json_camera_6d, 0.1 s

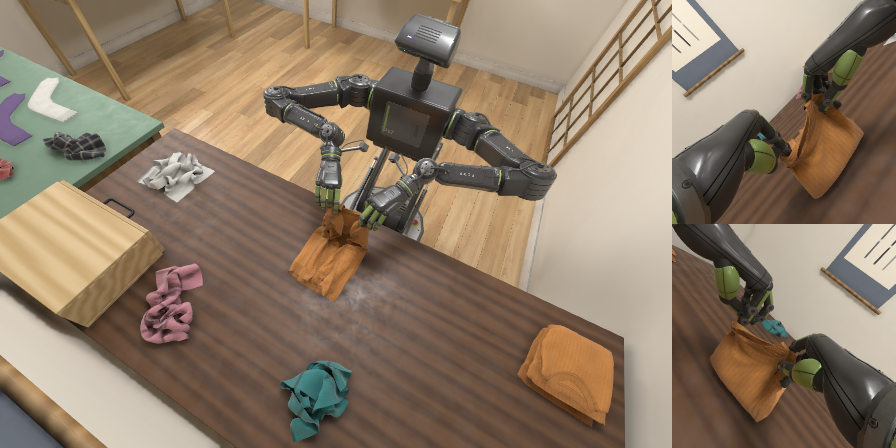R -9 -57 944, -6 87 49, -1 49 -87, 0, tips 23 64 118, 22 78 126, 5 41 123, -13 57 121, -27 59 109. L 92 -10 907, -41 70 59, 73 -14 67, 0, tips 8 -61 113, 20 -40 122, 4 -68 123, -13 -51 121, -28 -53 109. Base. Camera 886, 5 -56 -83
{"right": {"position": [-0.009, -0.057, 0.944], "rotation": [0.998, 0.054, 0.020, -0.009, 0.494, -0.869], "gripper": 0.000, "thumb": [0.023, 0.064, 0.118], "index": [0.022, 0.078, 0.126], "middle": [0.005, 0.041, 0.123], "ring": [-0.013, 0.057, 0.121], "little": [-0.027, 0.059, 0.109]}, "left": {"position": [0.092, -0.010, 0.907], "rotation": [-0.551, -0.702, 0.450, 0.726, -0.138, 0.674], "gripper": 0.000, "thumb": [0.008, -0.061, 0.113], "index": [0.020, -0.040, 0.122], "middle": [0.004, -0.068, 0.123], "ring": [-0.013, -0.051, 0.121], "little": [-0.028, -0.053, 0.109]}, "base": [0.000, 0.000, 0.000]}

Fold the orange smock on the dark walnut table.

{"right": {"position": [-0.012, -0.052, 0.944], "rotation": [0.998, 0.053, 0.018, -0.010, 0.498, -0.867], "gripper": 0.000, "thumb": [0.018, 0.067, 0.117], "index": [0.021, 0.069, 0.124], "middle": [0.005, 0.041, 0.123], "ring": [-0.013, 0.057, 0.121], "little": [-0.027, 0.059, 0.109]}, "left": {"position": [0.089, -0.004, 0.907], "rotation": [-0.551, -0.704, 0.449, 0.728, -0.142, 0.671], "gripper": 0.000, "thumb": [0.018, -0.071, 0.106], "index": [0.018, -0.025, 0.113], "middle": [0.004, -0.065, 0.122], "ring": [-0.013, -0.051, 0.121], "little": [-0.028, -0.053, 0.109]}, "base": [0.043, 0.000, 0.000]}
